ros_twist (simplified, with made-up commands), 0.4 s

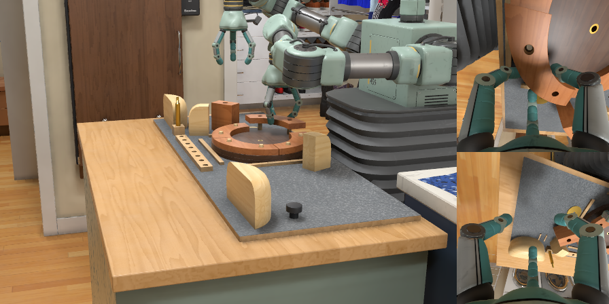R 424 -358 201, 0 0 -100, 25 97 0, 78, tips 0 -47 147, 41 24 146, -41 23 147. L 371 -89 73, 1 1 -100, 76 65 1, 50, tips 0 40 147, 25 -16 145, -25 -16 145. Base. Camera 975 1565 479, -26 -93 -28, -96 27 0

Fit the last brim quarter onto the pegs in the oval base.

right_twist: {linear: {x: 0.000, y: 0.000, z: 0.000}, angular: {x: 0.00, y: 0.00, z: 0.00}}
right_gripper: {position: 0.078}
right_thumb: {thumb_x: 0.000, thumb_y: 0.000, thumb_z: 0.000}
right_index: {index_x: 0.000, index_y: 0.000, index_z: 0.000}
right_middle: {middle_x: 0.000, middle_y: 0.000, middle_z: 0.000}
left_twist: {linear: {x: -0.002, y: -0.002, z: -0.019}, angular: {x: 0.00, y: 0.00, z: 0.00}}
left_gripper: {position: 0.035}
left_thumb: {thumb_x: 0.000, thumb_y: 0.000, thumb_z: 0.000}
left_index: {index_x: 0.000, index_y: 0.000, index_z: 0.000}
left_middle: {middle_x: 0.000, middle_y: 0.000, middle_z: 0.000}
cmd_vel: {linear: {x: 0.000, y: 0.000}, angular: {z: 0.000}}
